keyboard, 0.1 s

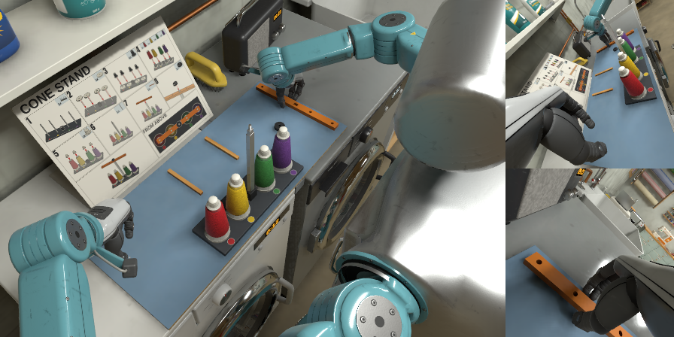R 98 835 892, 0 100 0, 62 0 78, 31, tips 15 24 125, 21 71 126, 4 70 125. L -221 645 332, 0 100 0, -6 0 -100, 15, tips 15 -26 125, 15 -68 125, 6 -43 74. Base. Camera 859, 0 79 61, 100 0 0

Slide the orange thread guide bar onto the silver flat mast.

R> x13 thumb 0 -5 -1 index 0 8 -1 middle 0 9 0
